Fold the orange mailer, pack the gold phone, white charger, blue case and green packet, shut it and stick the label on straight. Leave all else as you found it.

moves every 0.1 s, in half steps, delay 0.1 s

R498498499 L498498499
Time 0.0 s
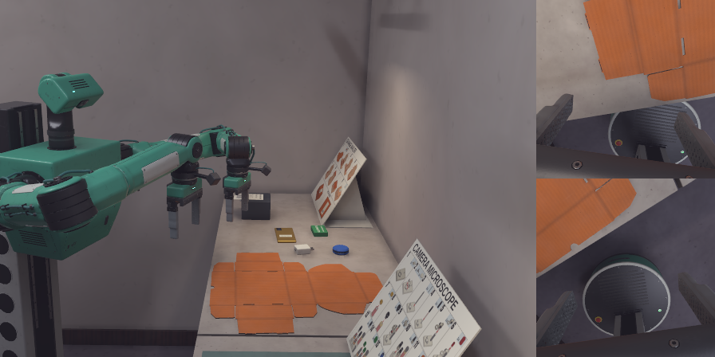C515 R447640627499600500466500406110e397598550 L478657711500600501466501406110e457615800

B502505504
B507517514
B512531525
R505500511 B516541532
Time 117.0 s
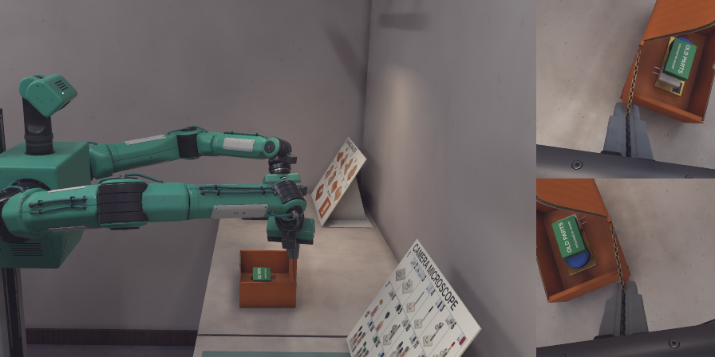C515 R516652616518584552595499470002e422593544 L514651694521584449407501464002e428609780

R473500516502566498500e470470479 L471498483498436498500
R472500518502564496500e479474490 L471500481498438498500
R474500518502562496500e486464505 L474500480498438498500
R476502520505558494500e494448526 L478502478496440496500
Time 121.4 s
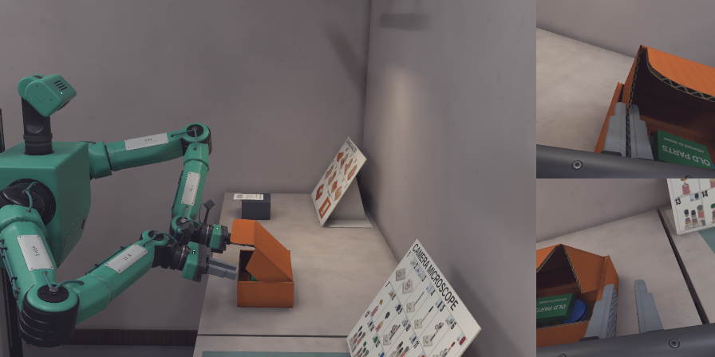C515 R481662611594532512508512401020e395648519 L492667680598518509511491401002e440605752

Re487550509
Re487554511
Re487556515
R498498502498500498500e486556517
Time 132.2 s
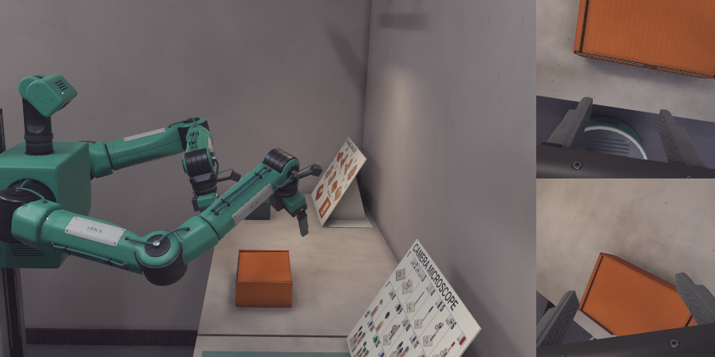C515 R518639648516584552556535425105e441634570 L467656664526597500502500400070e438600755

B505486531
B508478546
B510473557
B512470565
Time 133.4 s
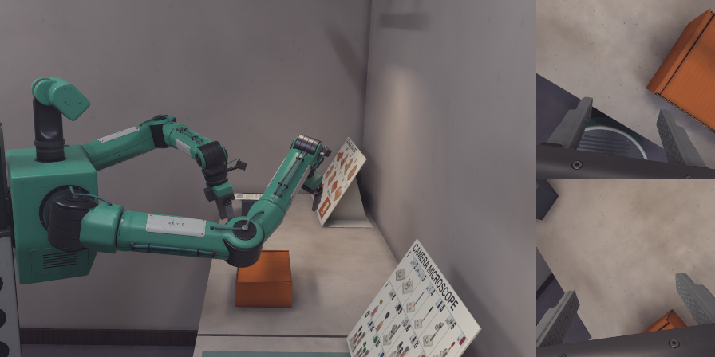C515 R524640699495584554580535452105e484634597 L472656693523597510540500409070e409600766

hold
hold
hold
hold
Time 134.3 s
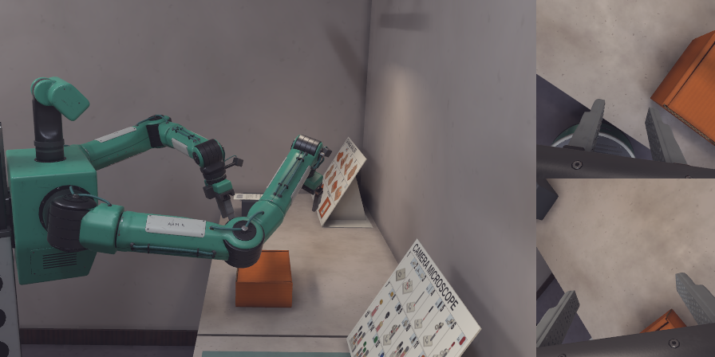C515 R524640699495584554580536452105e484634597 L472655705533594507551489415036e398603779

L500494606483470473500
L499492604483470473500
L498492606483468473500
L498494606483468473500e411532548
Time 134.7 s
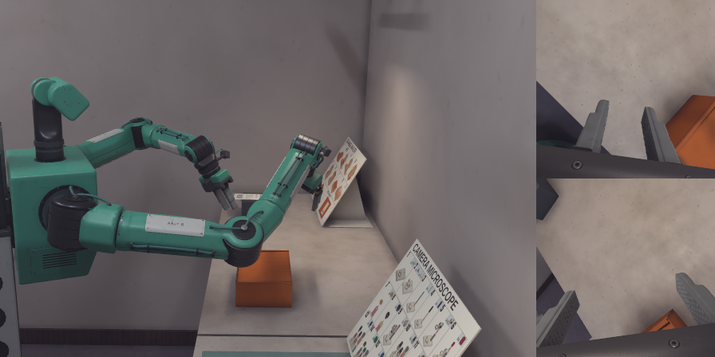C515 R524639699495584554580535452105e484634597 L472654729550586505564466431036e377610795

L500492606483470473500e410532543
L498492606483470473500e414532534
L498492606483470473500e418530527
L498492607483470473500e423532521
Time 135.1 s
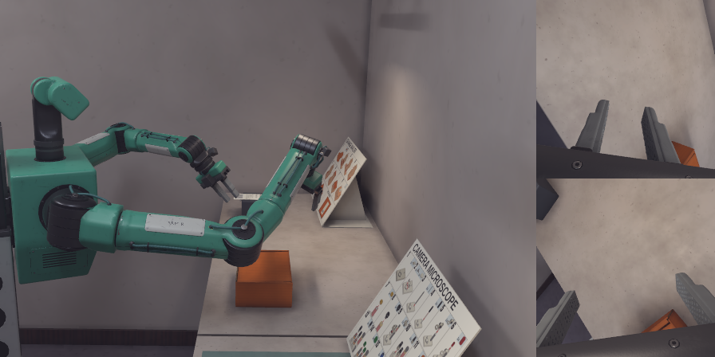C515 R524640699495584554580535452105e484635597 L472653752566575507569444453036e357616802

L498490607483470473500e428532516
L498492606484468474500e437524512
L498492606484470474500e443522509
L497492605483470473500e449520507
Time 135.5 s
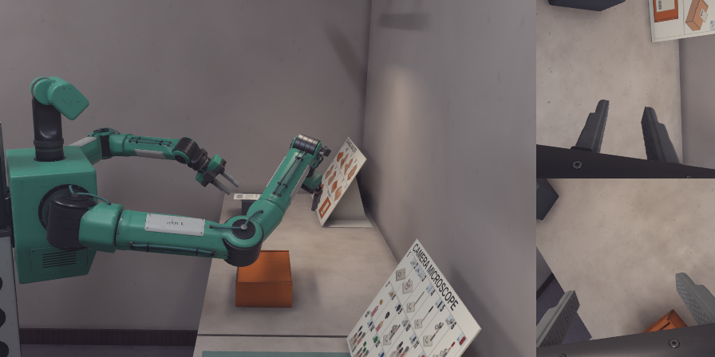C515 R524640699495584554580535452105e484634597 L471652776577562515564426477036e342622805

L496490606483470473500
L496490597486472475500
L496492559492482485500
L498496517
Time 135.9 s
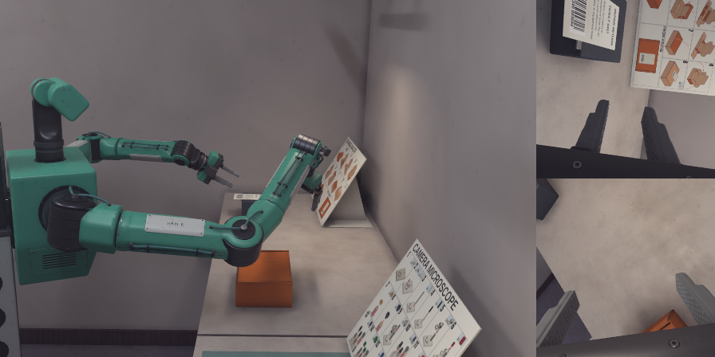C515 R524639699495584554580535452105e484635597 L470651798583549526551414498036e334626806

hold
L500498496500500500500
L497502501499500497500
L491518518499498488500
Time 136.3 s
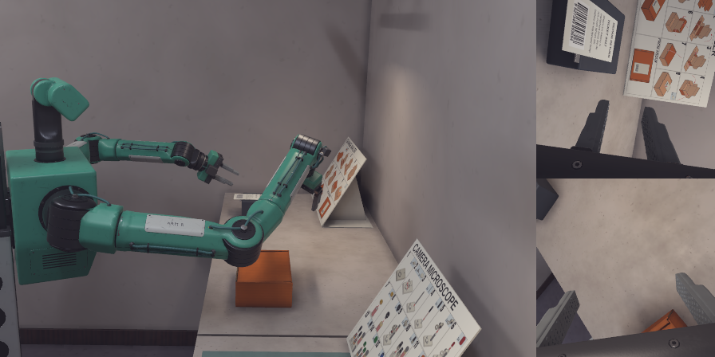C515 R524640699495584554580535452105e484635598 L471651799584548526550413500036e334626806

L483536536501498478500
L478546545501498473500
L477546547501498473500
L478546545501498473500
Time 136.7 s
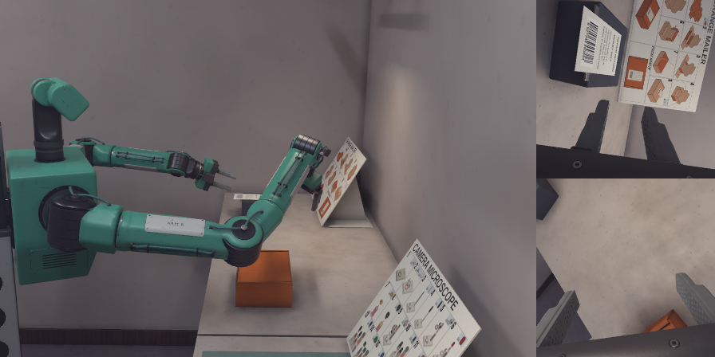C515 R524639699495584554580535452105e484635598 L467659807590534528535407500036e325633805

L480544542500500475500
L487534534500500479500
L494524524501500485500
L499520520502498488500
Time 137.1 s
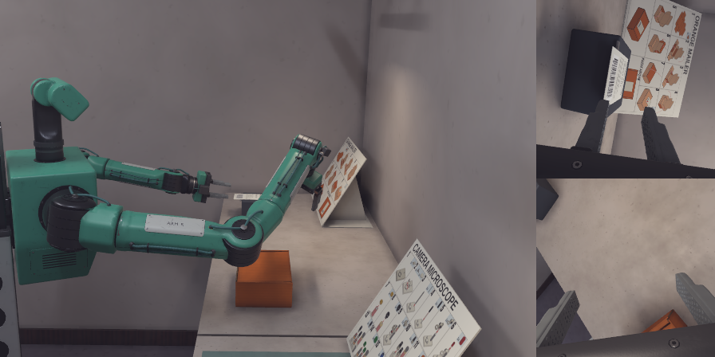C515 R524639699495584554580535452105e484635597 L464668816594519528519402500036e320644803

L505520521500498491500e506572480
L517514518e520558483
L529508513499498497500
L534506509
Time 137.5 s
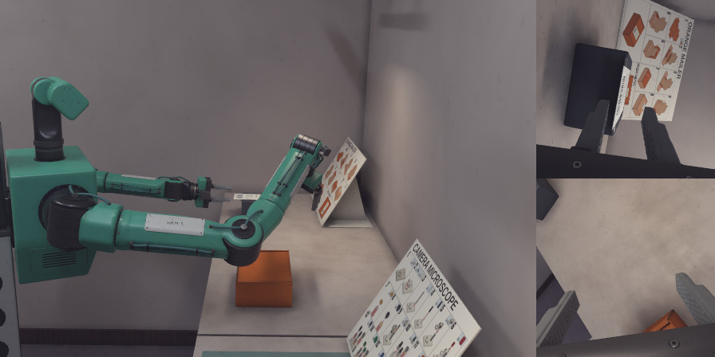C515 R524639699495584554580535452105e484634597 L466672820595514528514401500036e323656799

L526502507501500498500
L511500501
hold
hold
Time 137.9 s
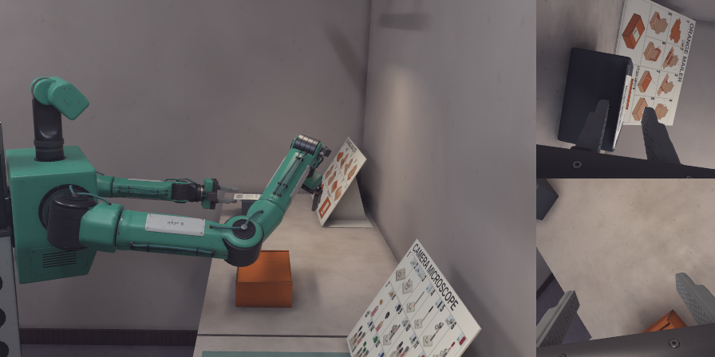C515 R524640699495584554580535452105e484634597 L471673822595513528513401500036e326658799

L499496497500500500464
hold
hold
hold
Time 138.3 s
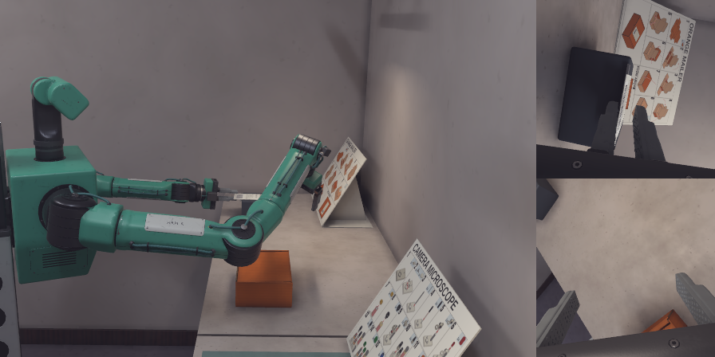C515 R524640699495584554580535452105e484634597 L471673822595513528514401500000e326658799

hold
hold
hold
hold
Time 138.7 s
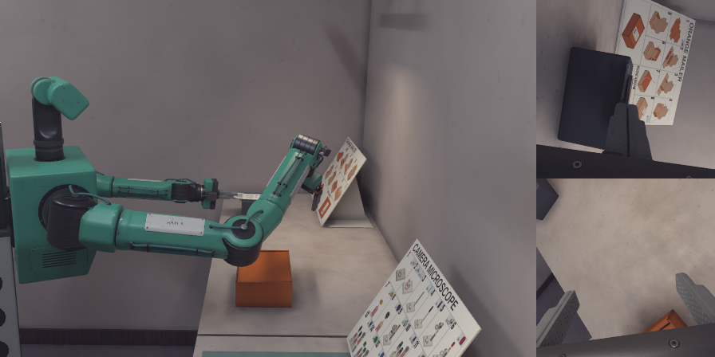C515 R524640699495584554580535452105e484634597 L471673822595513528513401500000e326658799

hold
hold
L496496498
hold
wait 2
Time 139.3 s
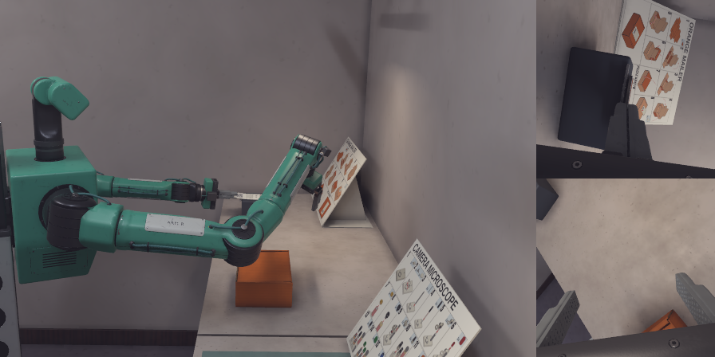C515 R524640699495584554580535452105e484634597 L471673822595513528513401500000e326658799

L493478496e500502500
L488458498e494490503
L483444498e487478507
L479438498e483476507
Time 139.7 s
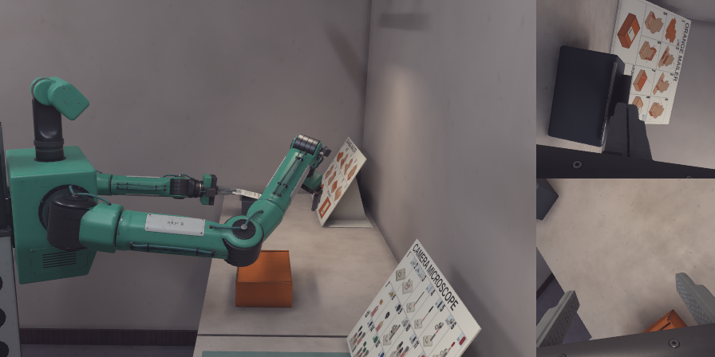C515 R524639699495584554580535452105e484634597 L469666822595513529514401500000e324655800

L471436496e474472507
L466438496
L477458497
L492484498
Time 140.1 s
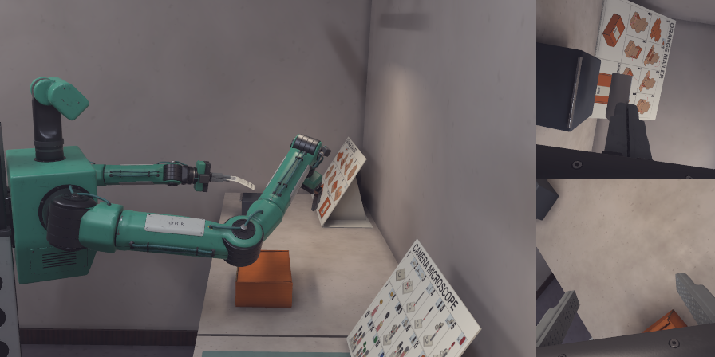C515 R524639699495584554580535452105e484634597 L463654822595513529514401501000e318649801

hold
hold
hold
Re503478490
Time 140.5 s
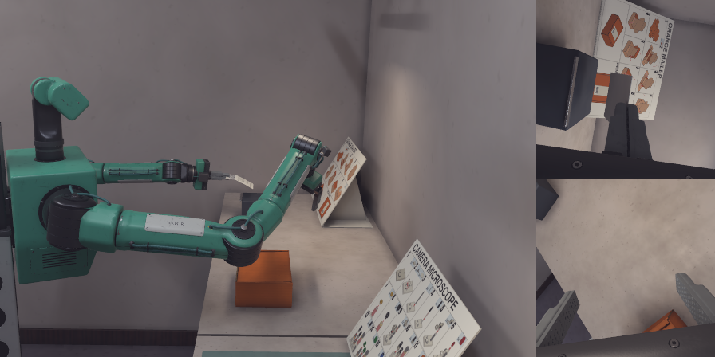C515 R524640699495584554580535452105e484634597 L463654822595513529514401501000e318648801

Re505456478
Re503448472
Re503446477
Re500442482
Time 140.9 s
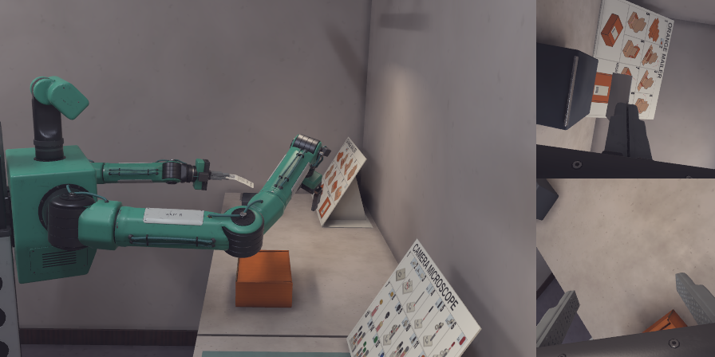C515 R524640699495584554580535452105e485624592 L463654822595513528514401501000e318648801

Re499444486
R499496497e497444489
Re495444493
Re493444496
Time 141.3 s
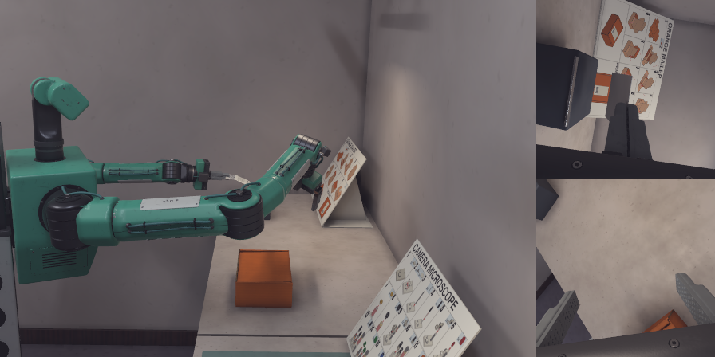C515 R524640699495584554580535452105e484611588 L463654822595513529514401501000e318648801

Re492448498
Re490448502
hold
hold
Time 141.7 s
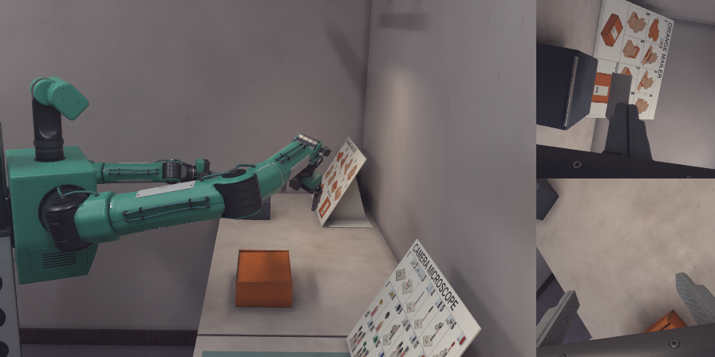C515 R524639699495584554580535452105e482601587 L463654822595513528514401501000e318649801

hold
hold
hold
R488512459489520503460e495482475 L505498453
R479528421477542508460e486464445 L512500409
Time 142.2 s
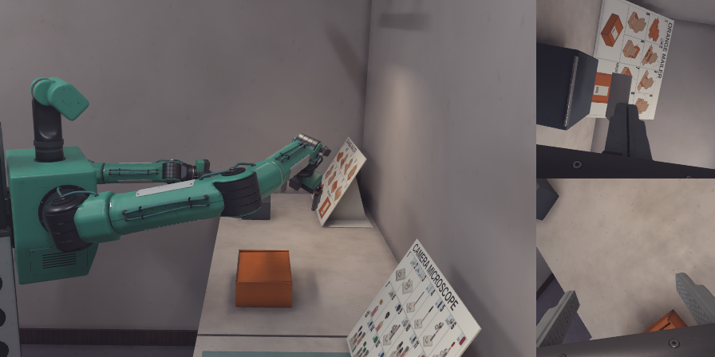C515 R523641696497586551577534446104e482599584 L464655818595513528514401501000e318650801

R474532403473550508460 L515500390
R475532406473548508460 L516500393e535544489
R475532410473548508466 L517502396e542542488
R474534407472550510500 L518502394e549546485
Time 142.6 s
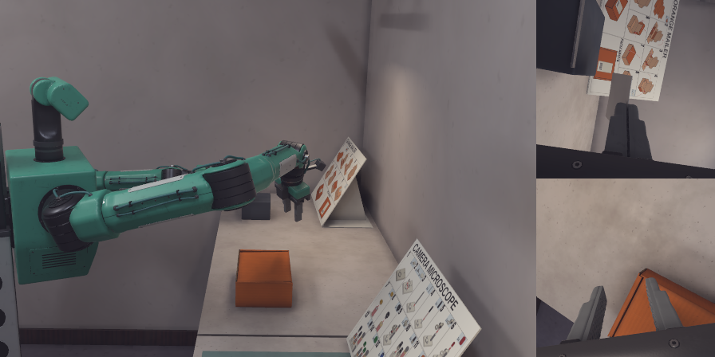C515 R518648676508594532549524416030e478591572 L468655795595513529513401500000e325659799

R473532406472550510500 L516504393e553550481
R470530407473548508500 L516502393e560552477
R472530408473548508500 L515502395e564552473
R472528415475544509500 L516502393e569552468
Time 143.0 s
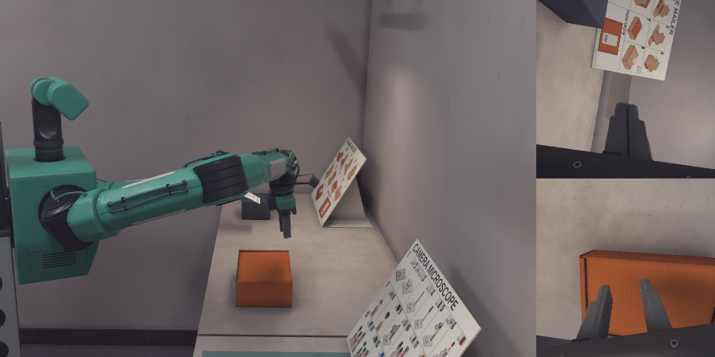C515 R512656656509599509513507401030e474587564 L471656772595513529514401500000e337670794

R482516448484528505500 L517500396e572550463
R494504481 L517502396e574550458
L515504395e575548452
L515502395e576546445
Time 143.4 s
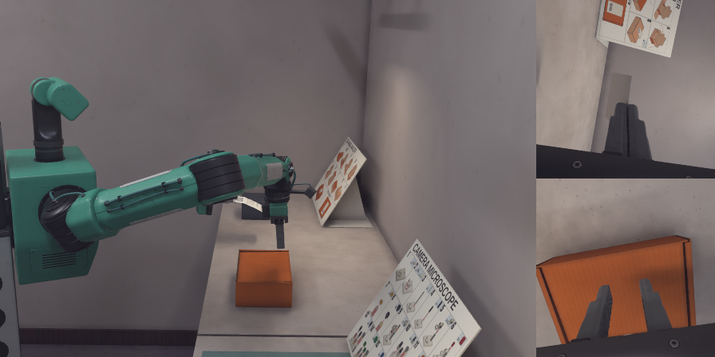C515 R510658649508600500501500400030e473586563 L475657749595513529514401500000e353681785

L515500395e577542441
L515502395e577538436
L516504397e572534432
L517504396e572530427
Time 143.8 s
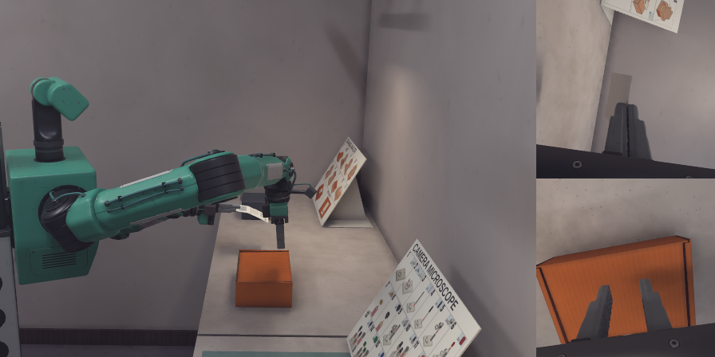C515 R510658649507600500501500400030e473586563 L479658726595513529513401500000e369689771

L515502395500500500500e570526424
L514502397e566522422
L516502397e561516419
L515502399e556512419
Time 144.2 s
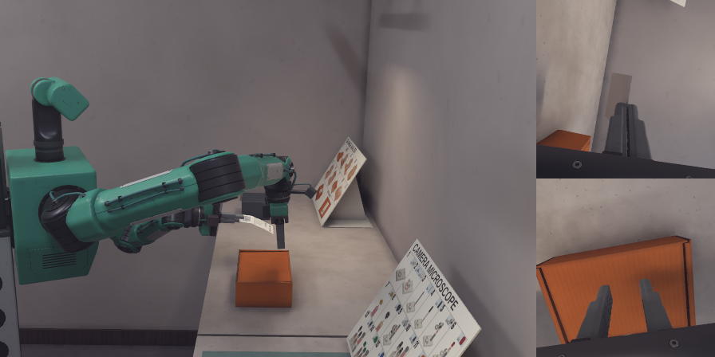C515 R510658649507600500501500400030e473586563 L483659703595513529514401500000e384694754

L515502399e553510417
L515502399e548506417
L514502397e547502416
L513502398499500502500e542498416
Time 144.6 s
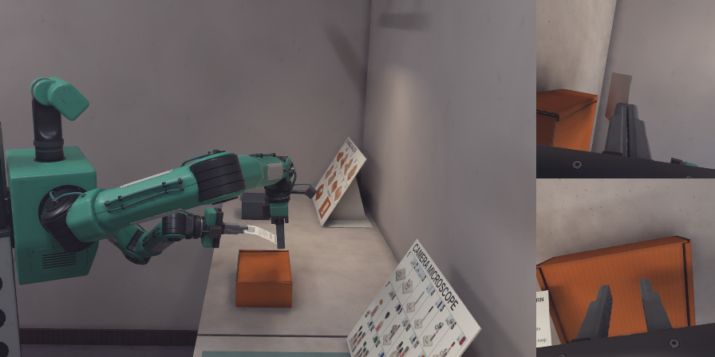C515 R510658649507600501501500400030e473586563 L487660680595513529513401500000e395696735

L514502401e538496416
L515502399e533492416
L513504398e531490417
L514500405e526486421
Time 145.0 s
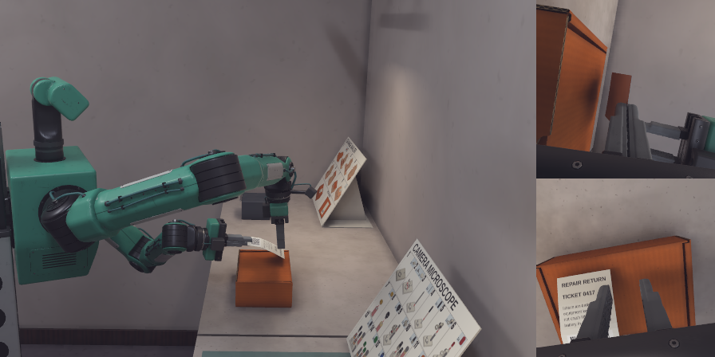C515 R510658649507600501501500400030e473586563 L490661658595513529514401500000e402694716

L508500443
L500498482
hold
hold
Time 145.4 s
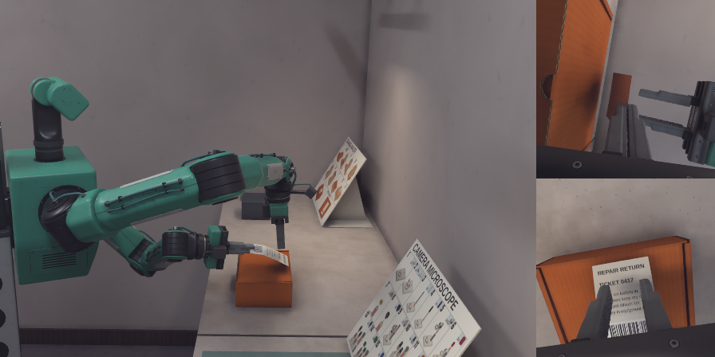C515 R510658649507600501501500400030e473586563 L492661650595513529514401500000e404693710

L497498501
hold
L496498503
hold
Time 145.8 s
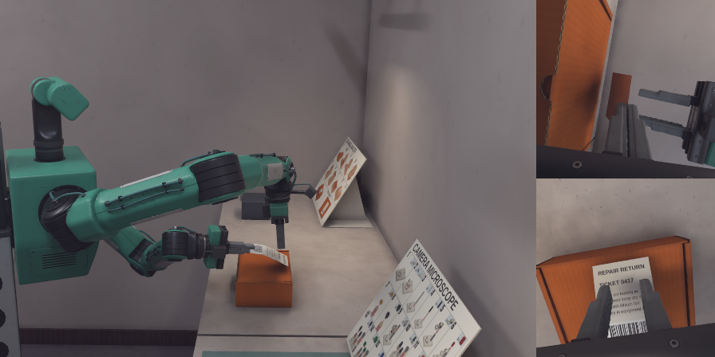C515 R510658649507600501501500400030e473586563 L492661650595513529514401500000e404693710

L496500503
hold
hold
hold
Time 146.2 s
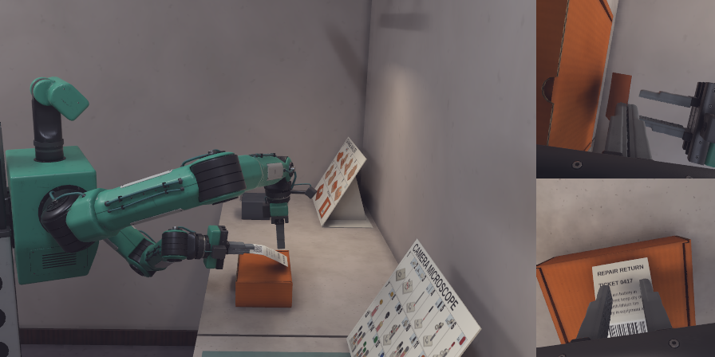C515 R510658649507600501501500400030e473586563 L491661650595513529514401500000e404693710

R493516501 L495512497
R491534500499500502500 L492526494
R489542499 L491530495
R491542500 L492524498e492508507
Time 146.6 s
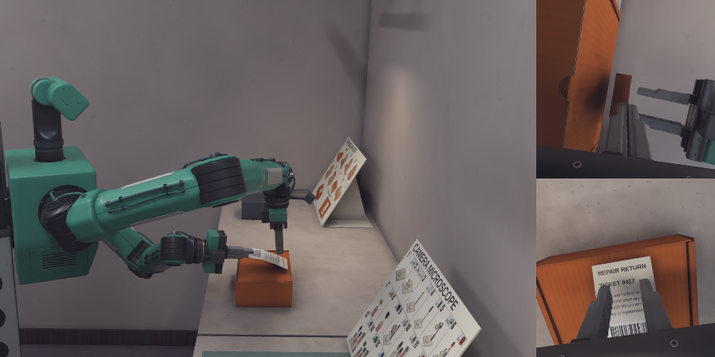C515 R509664649506600500501500400030e474588563 L491666649595513529514401500000e402696710

R493546501 L491520500
R496550500e508516506 L493518501
R497544501 L495512502
R499528502 L497502501
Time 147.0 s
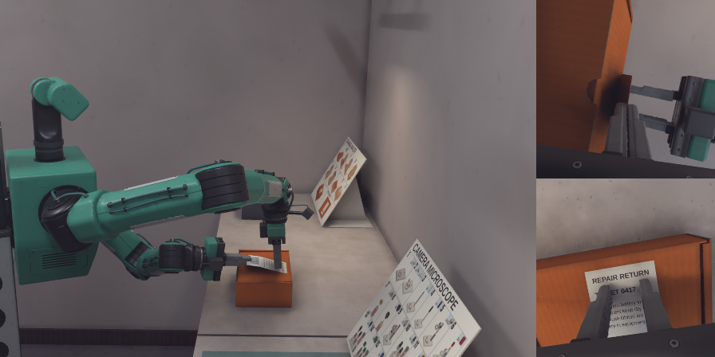C515 R508674649507600500501500400031e476592564 L490670649595513529514401500000e400697711

R497516501
hold
hold
L497498501498500499513
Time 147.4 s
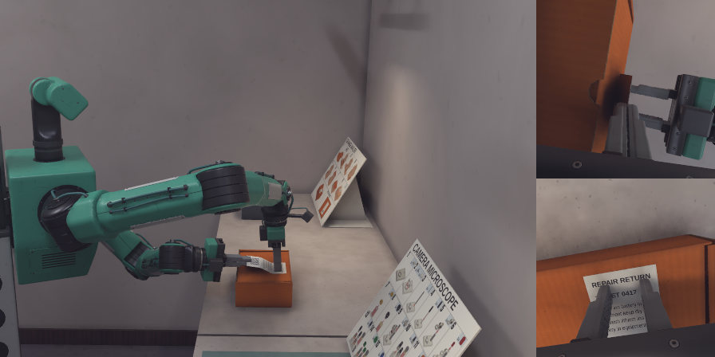C515 R508675649507600500501500400031e476592564 L490670649595513529514401499000e400697711

hold
hold
hold
R497510501 L488498501
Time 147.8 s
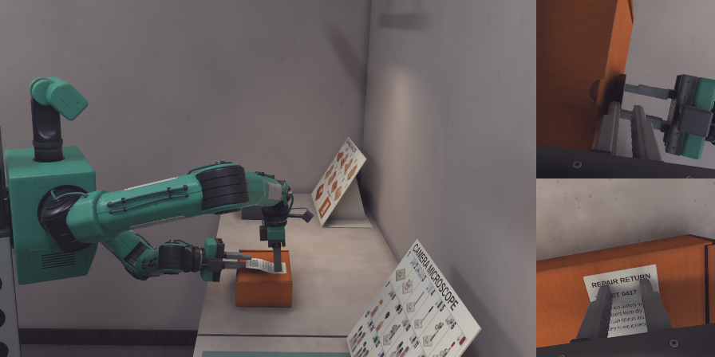C515 R508675649507600500501500400031e476592564 L489670649595513529514401500013e400697711

R497506501 L468498501
L450496501e484512509
R497504501501500498500 L445496501e485512510
L454508501500500500522
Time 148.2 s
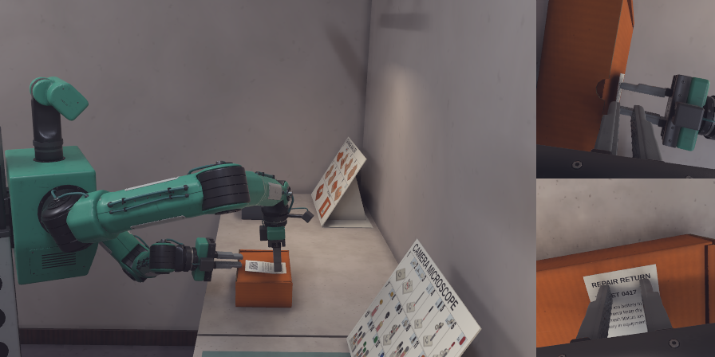C515 R508675649507600500501500400031e476592564 L480670649595513528514401500013e397699712

L470526500
L490530502
L511524501
R488506501 L517514502
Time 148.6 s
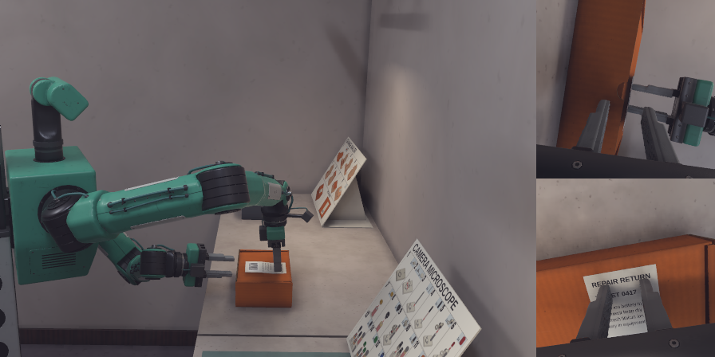C515 R508675649507600500501500400031e476592564 L478675649595513528514401500035e394702713

R473506499
R459506501
R453506500
R453508500
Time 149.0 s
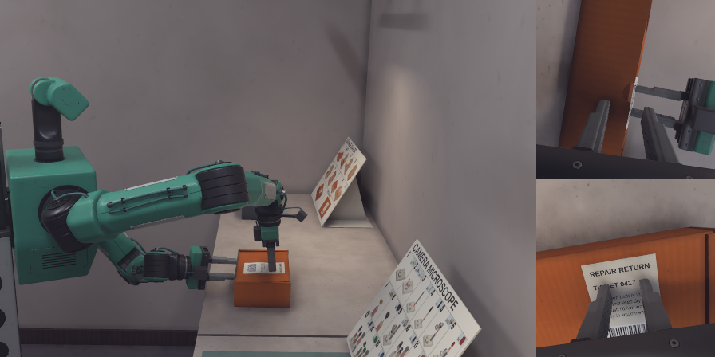C515 R502675649508600500501500400030e475591563 L479676649595514528514401500035e394702713

R453508500 L502498501
R453508500e497496496
R451508499
R450508501
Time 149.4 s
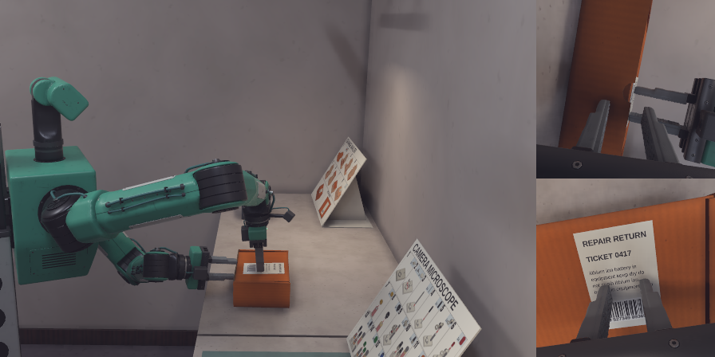C515 R494675648508600500502500400030e474590562 L479676649595514528514401500035e394702713

R450508501
R457508500
hold
hold
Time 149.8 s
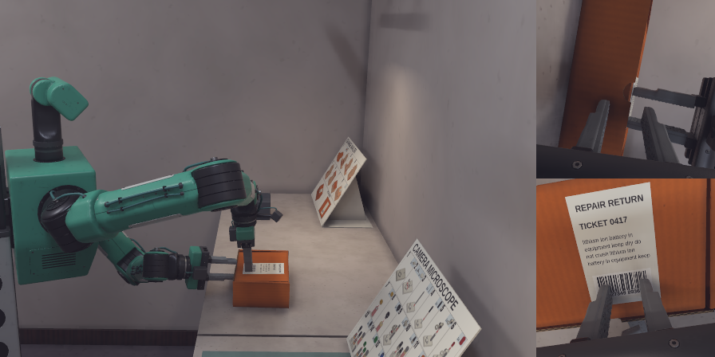C515 R487675648508600500502500400030e474589561 L479676649595514528514401500035e394702713

hold
R494474499501500503540 L469488504e497502510
R494440494501500503540 L438474510501500498540e478516507
R496420482500502500540 L431454532501500498540
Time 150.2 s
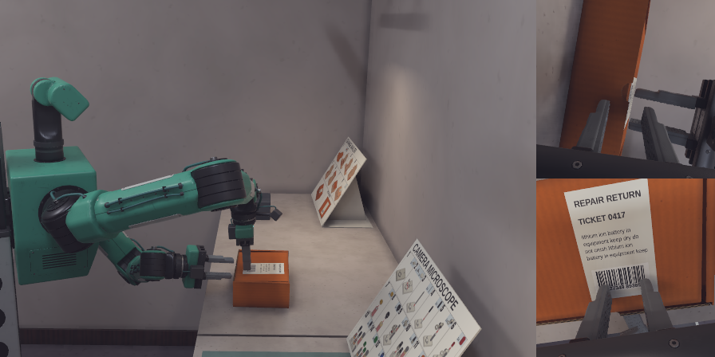C515 R487670648507600500502500400054e472587559 L473674650595513528514401500035e392704714

R495420466500502500526e472476458 L442438553500500500540
R499430447500500500500e467484442 L455432564500500500540e474514520
R500436436e465494434 L464436564498498499540e473514513
R498438431e463502433 L478460542501498498534e488506510
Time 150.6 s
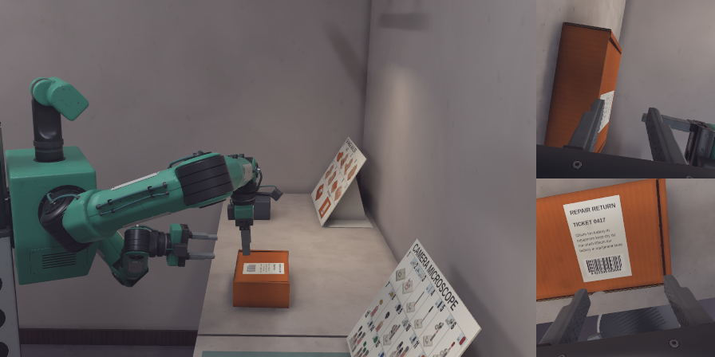C515 R487654637507600501501500400080e465584547 L463660662595514528514401500067e387706718

R498442436e465504438 L492484516e499500506
R498464461
R498486487
hold
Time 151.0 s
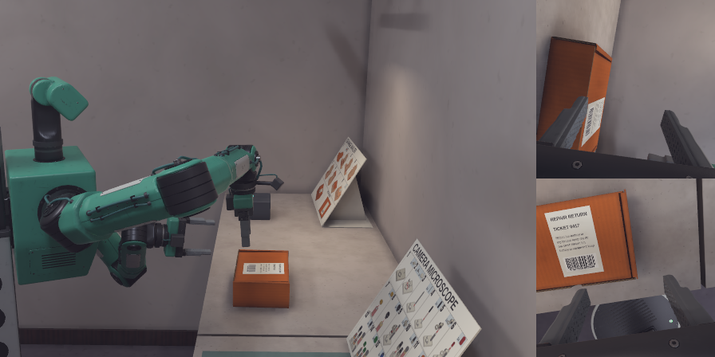C515 R487646628507600501501501400080e460585538 L462659664595513528514401499080e386707719

hold
hold
hold
hold
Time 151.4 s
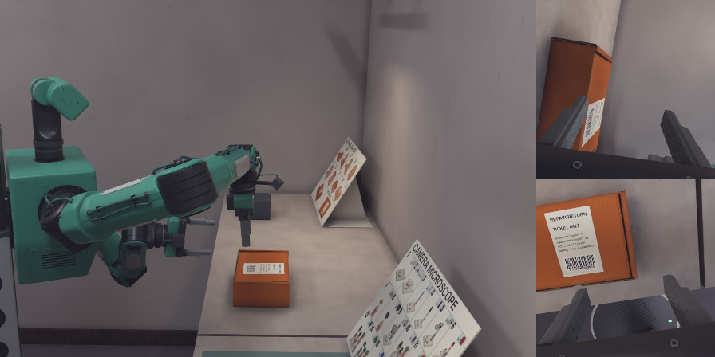C515 R487646628507600500501500400080e460584538 L462659664595513528514401499080e386707719

hold
hold
hold
hold
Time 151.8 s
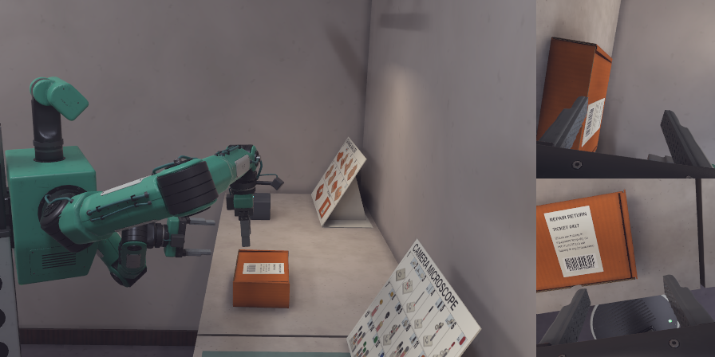C515 R487646628507600500501500400080e460584538 L462659664595513528514401499080e386707719

hold
hold
hold
hold
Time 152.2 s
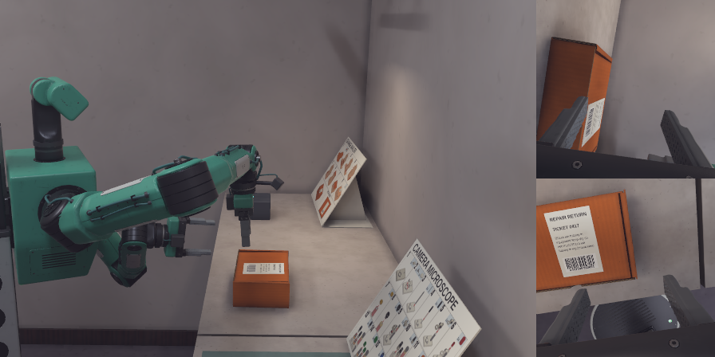C515 R487646628507600500501500400080e460584538 L462659664595513528514401499080e386707719

done
